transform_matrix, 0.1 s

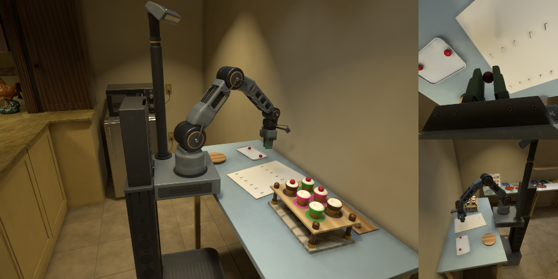R 515 159 997, 0 0 -100, -6 -100 0, 19. Base. Camera -61 -987 1522, 19 91 -37, 98 -20 1
matrix: 0.998 -0.058 0.004 0.515 -0.058 -0.998 0.002 0.159 0.003 -0.002 -1.000 0.997; gripper: 0.019
base: 0.000 0.000 0.000

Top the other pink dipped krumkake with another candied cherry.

matrix: 0.993 -0.116 0.004 0.508 -0.116 -0.993 0.002 0.108 0.004 -0.002 -1.000 1.009; gripper: 0.017
